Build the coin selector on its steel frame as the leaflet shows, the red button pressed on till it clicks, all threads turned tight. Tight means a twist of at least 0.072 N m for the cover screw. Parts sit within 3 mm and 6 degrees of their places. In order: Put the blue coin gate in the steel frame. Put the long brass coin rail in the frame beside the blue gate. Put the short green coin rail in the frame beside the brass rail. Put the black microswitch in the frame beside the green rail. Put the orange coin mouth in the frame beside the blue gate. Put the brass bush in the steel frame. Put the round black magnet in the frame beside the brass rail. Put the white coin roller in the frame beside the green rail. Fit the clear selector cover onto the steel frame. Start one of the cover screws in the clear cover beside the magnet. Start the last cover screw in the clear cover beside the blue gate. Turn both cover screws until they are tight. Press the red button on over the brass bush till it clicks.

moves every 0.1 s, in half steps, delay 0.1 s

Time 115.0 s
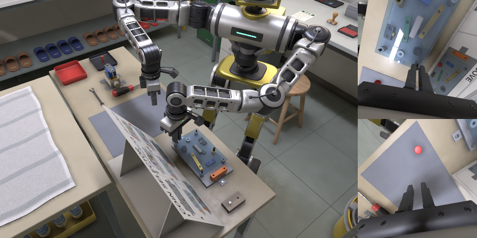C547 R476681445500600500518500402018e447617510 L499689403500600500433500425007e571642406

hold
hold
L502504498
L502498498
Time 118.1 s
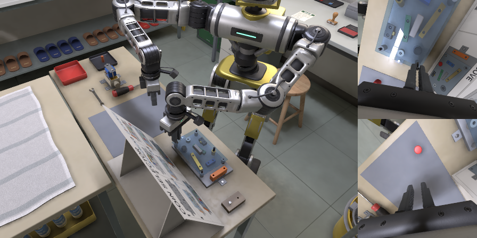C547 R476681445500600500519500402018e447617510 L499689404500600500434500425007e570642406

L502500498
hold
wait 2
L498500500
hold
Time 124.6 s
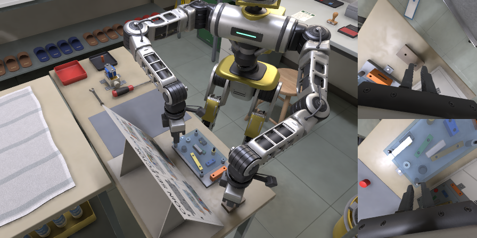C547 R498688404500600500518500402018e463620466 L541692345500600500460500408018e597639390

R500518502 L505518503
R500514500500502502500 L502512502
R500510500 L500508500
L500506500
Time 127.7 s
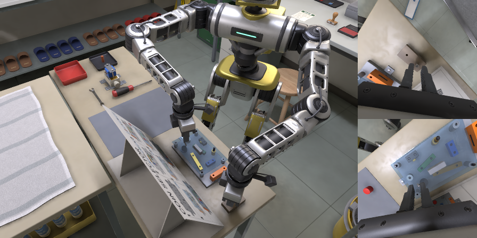C547 R507688405508600502524500403015e465621463 L541693346500600500460500408018e598640390

R503496506503530481500
R503498506503530481500
R503498504500530480500
R502498502500530480500
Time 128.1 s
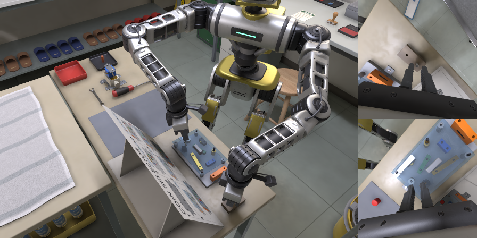C547 R507687406522597501501500400015e462624467 L541693346500600500460500408018e598640390

R505498503498530480500
R505498503496530480500
R502498502496530480500
R500498502494530481500
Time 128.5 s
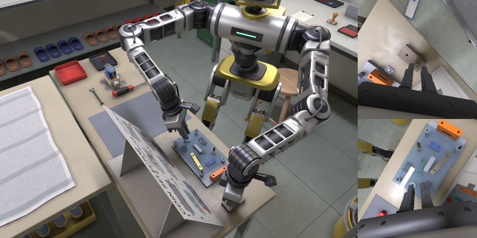C547 R508686406536593492479500402015e457627474 L541693346500600500460500408018e598640390

R500500500494530481500e482506534
R502498500492528481500
R502498500492528481500
R500498500490530481500
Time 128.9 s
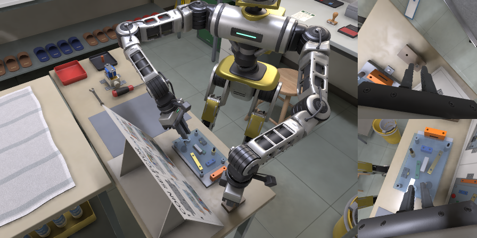C547 R509686406547585477455500411015e452629484 L541693346500600500460500408018e598640390

R500500500489530484500
R500498500489530484500
R498500498489530484500
R496500499487530484500
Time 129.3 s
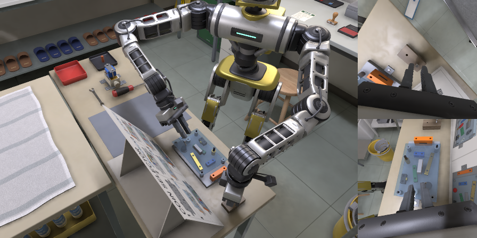C547 R508686406549578461438500421015e450631490 L541693346500600500460500408018e598640390

R498500498487530486500
R498500498485530487500
R496500499484530489500
R496500499484530489500
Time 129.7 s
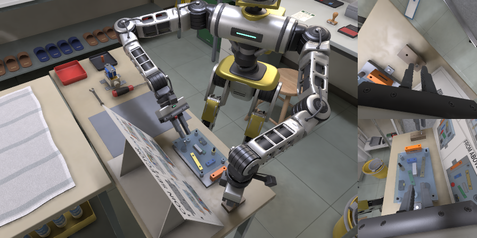C547 R508686406546568443422500437015e448633498 L541693346500600500460500408018e598640390

R497502496484530489500
R497502496484528489500
R495500497484526491500
R495500497484524493500
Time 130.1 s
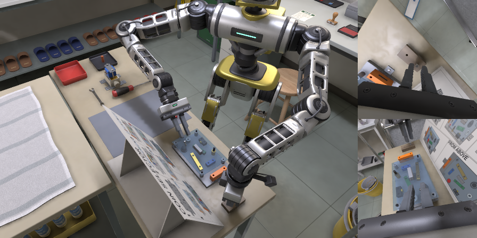C547 R507686405537556426411500455015e448639505 L541693346500600500460500408018e598640390

R495506497489518496500
R495510497494510499500
R498506498498504498500
hold
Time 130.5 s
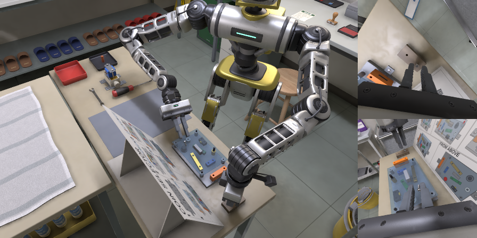C547 R506687405530550419406500465015e451648509 L541693346500600500460500408018e598640390

hold
R500506492500500502500
R504514487
R504516489
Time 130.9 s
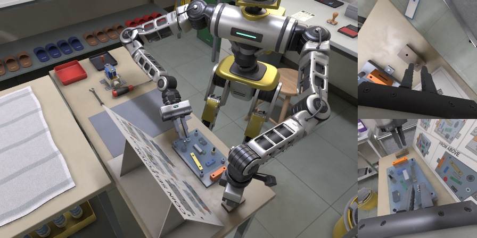C547 R506689403530550419406500465015e451649508 L541693346500600500460500408018e598640390

R503512493500498500500
R501508496
R500508498
hold
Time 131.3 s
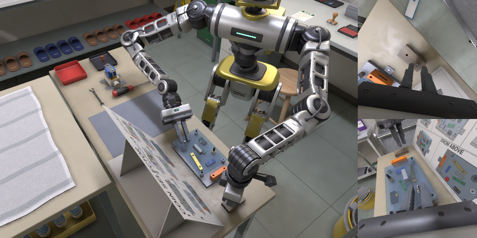C547 R507691402531550419407500464015e452651507 L541693346500600500460500408018e598640390

hold
hold
R498502502500500500485
hold
hold
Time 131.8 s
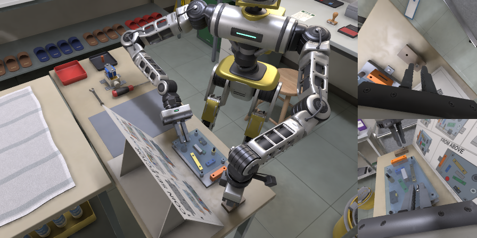C547 R507691402531550419407500464008e452651507 L541693346500600500460500408018e598640390

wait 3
R500492500
R500482500502500502500
R502482500507494503500e489464484
R502492502513486506500
